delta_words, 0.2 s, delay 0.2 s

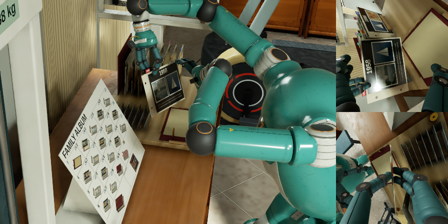R -9 883 1677, 26 93 -26, -77 37 52, 0, tips 0 -7 145, 12 8 146, -12 8 146. L 113 925 1662, -38 64 67, 32 77 -55, 126, tips 0 91 135, 12 -91 136, -12 -91 136. Base. Camera 1104, 3 53 85, 100 -5 0

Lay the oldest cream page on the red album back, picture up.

R right 27 down 3 away 10 tipnear 6 cw 13 tipright 9t500521488i500483492m500483491 L right 0t500500500i500500499m500500499 B500500500
